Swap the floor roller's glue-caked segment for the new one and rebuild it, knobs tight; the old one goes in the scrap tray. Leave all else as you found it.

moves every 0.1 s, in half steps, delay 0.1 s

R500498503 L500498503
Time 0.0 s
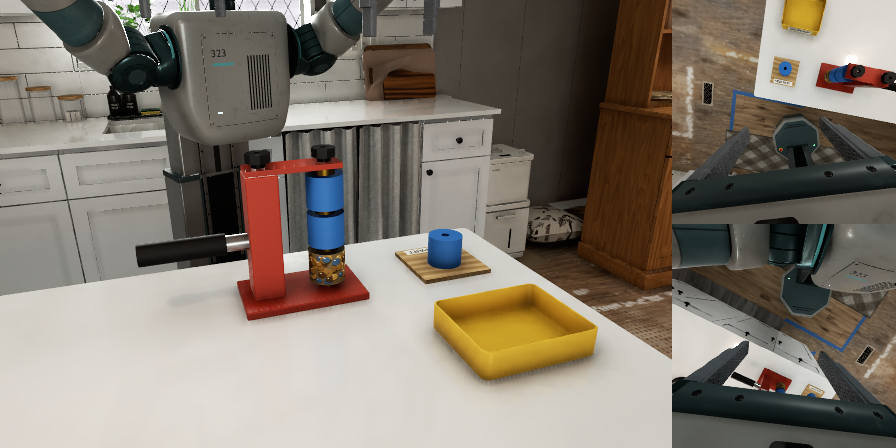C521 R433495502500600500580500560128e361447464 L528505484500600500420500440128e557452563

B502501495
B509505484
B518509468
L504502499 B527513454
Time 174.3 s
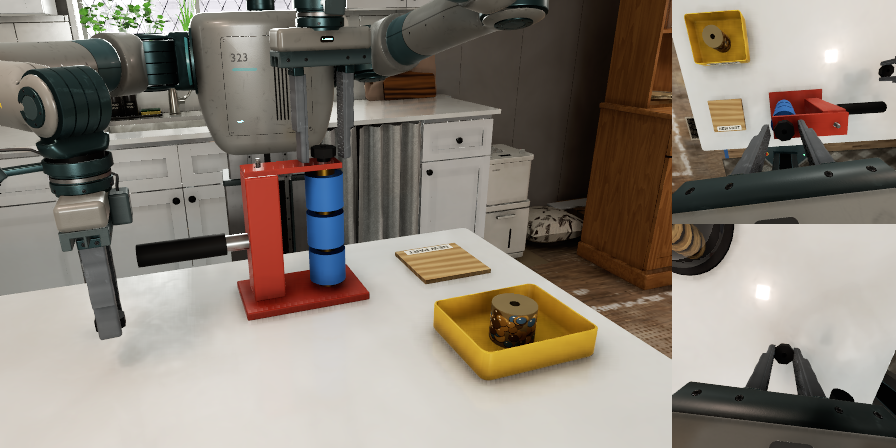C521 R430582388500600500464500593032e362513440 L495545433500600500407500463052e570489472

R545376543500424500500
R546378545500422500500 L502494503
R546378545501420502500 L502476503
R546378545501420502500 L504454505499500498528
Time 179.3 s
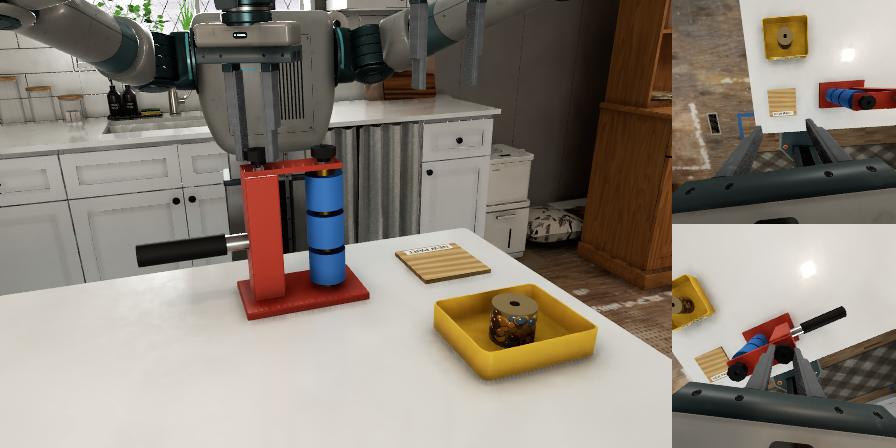C521 R472543426500600500407500535032e388484438 L541523454500600500407500463080e603477507

R498502501500644500500
R498502501500644500500e506470511
R498502501500644500500
R498502501500644500500
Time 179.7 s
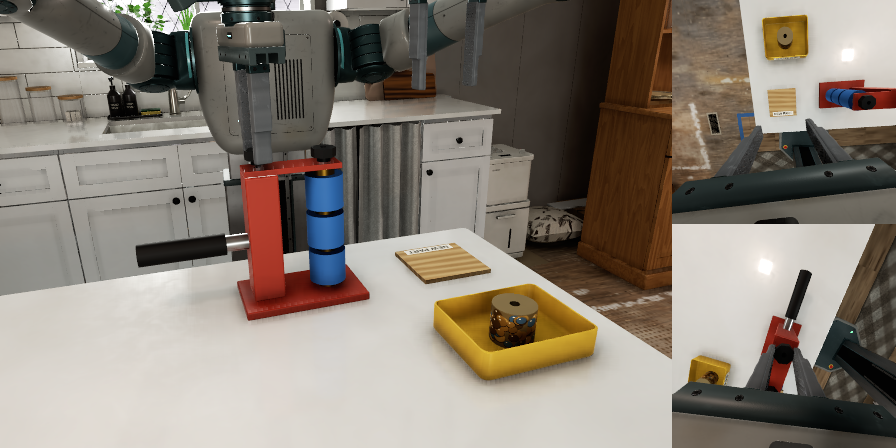C521 R472543426500600500464500593032e388479440 L541523454500600500407500463080e603477507

R498502501500642500500e507466512
R498502501500642500500
R498502501500644500500
R497502500500644500500e510464515
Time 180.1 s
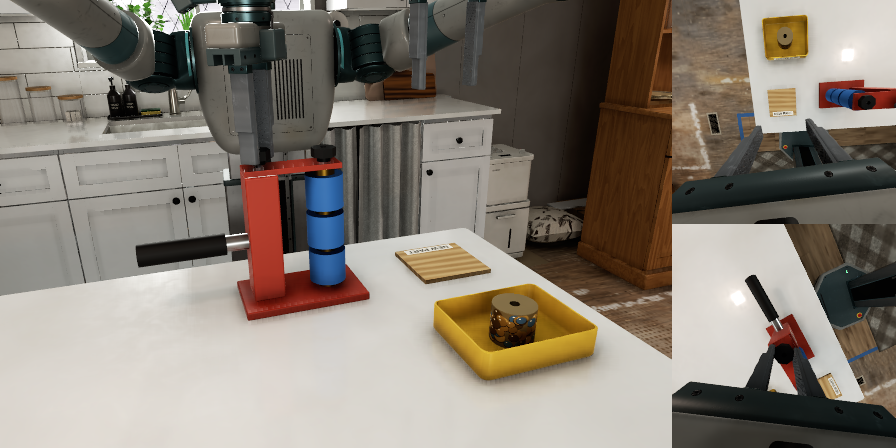C521 R472543426500600500545500590032e388473442 L541523454500600500407500463080e603477507

R497502500500644500500
R497502500500644500500e511460520
R497502500500644500500
R497502500500644500500e515458522
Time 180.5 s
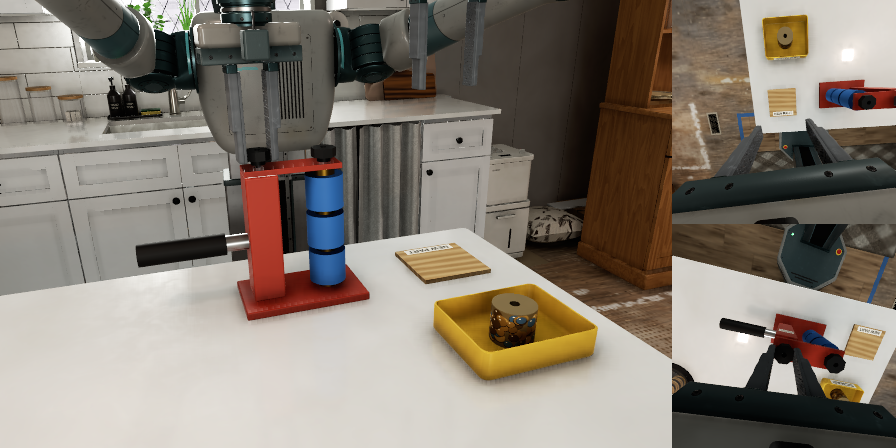C521 R472543426500600500596500527032e389466445 L541523454500600500407500463080e603477507

R496502501500642500500
R496502501500642500500e518456526
R496502501500644500500
R496502501500640500500
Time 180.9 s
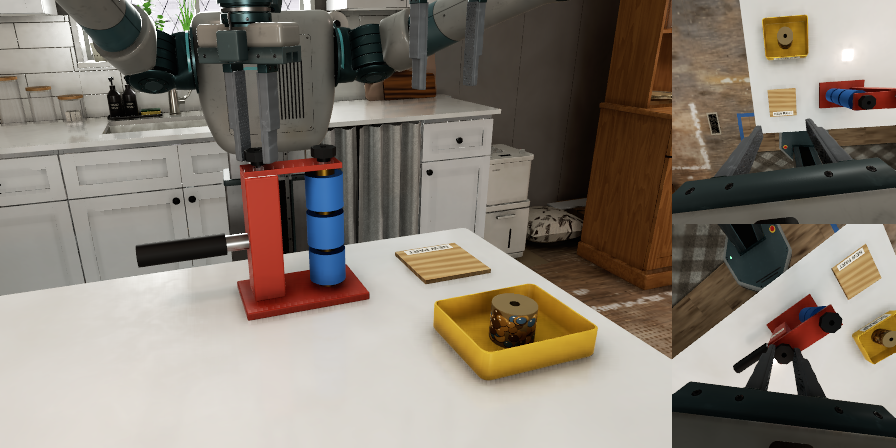C521 R472543426500600500585500447032e392459449 L541523454500600500407500463080e603477507

R496502501500620500500e523462525
R496502501500594500500
R496500501500558500500
R496500501500530500500
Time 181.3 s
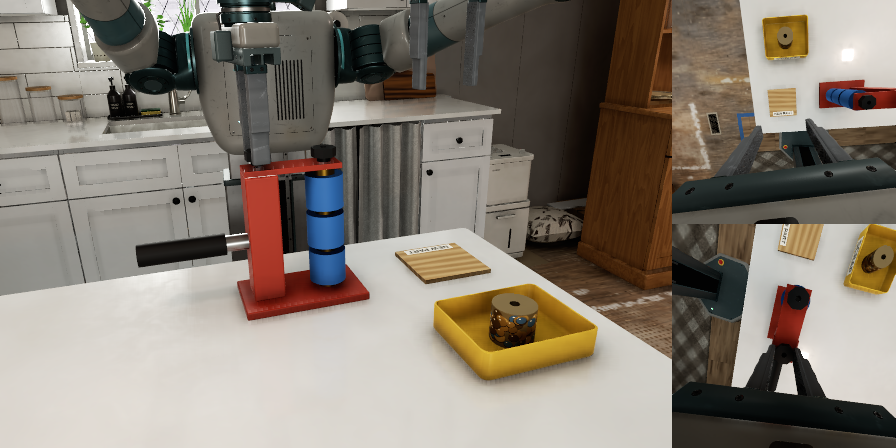C521 R472543426500600500533500406032e395451454 L542523454500600500407500463080e603477507

hold
hold
hold
hold
R496500501500492500514
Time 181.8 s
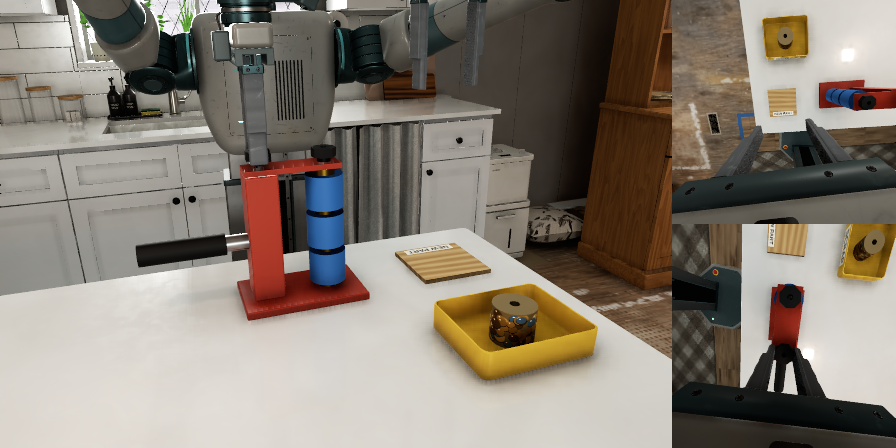C521 R472543426500600500525500403032e395450455 L542523454500600500407500463080e603477507

R496502501500478500500
R497500502500440500500
R498498501500400500500e486538473
R498498501500372500500
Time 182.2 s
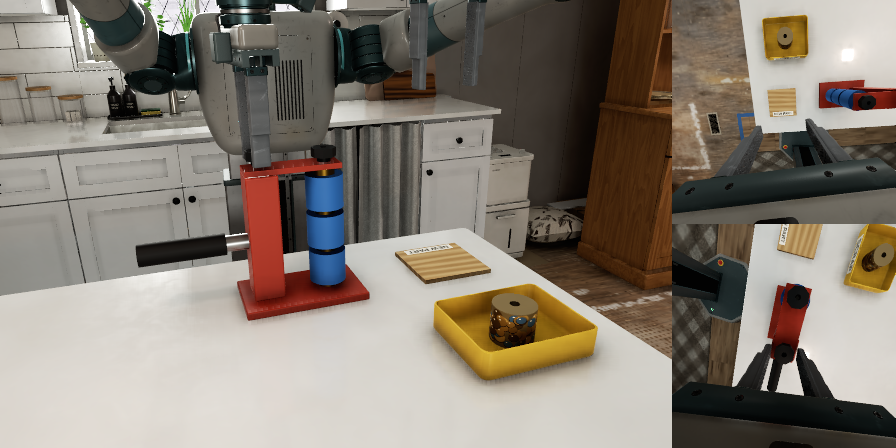C521 R472544426500600500544500410046e395452454 L541523454500600500407500463080e603477507

R498498501500362500500
R497498502500358500500e485550468 L497498502
R497498502500358500500
R500500503500356500500
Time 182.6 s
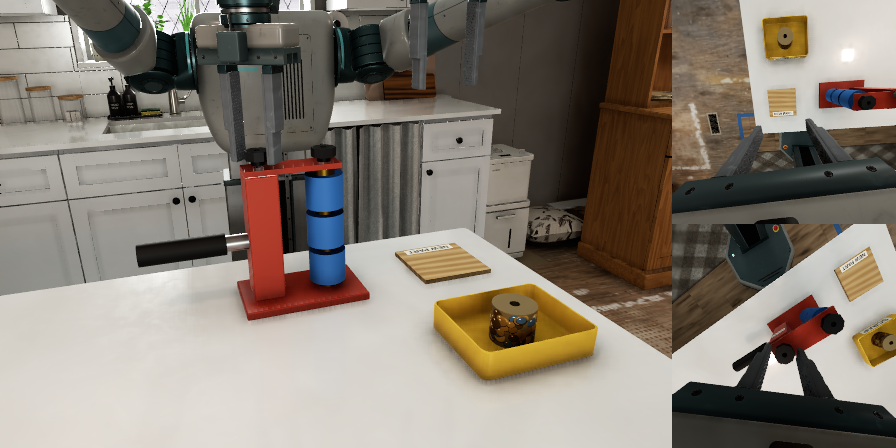C521 R472544426500600500595500469046e391459449 L541523454500600500407500463080e603477507

R500500503500358500500e493548475
R498500501500356500500
R498498501500356500500e497542480
R497498502500356500500
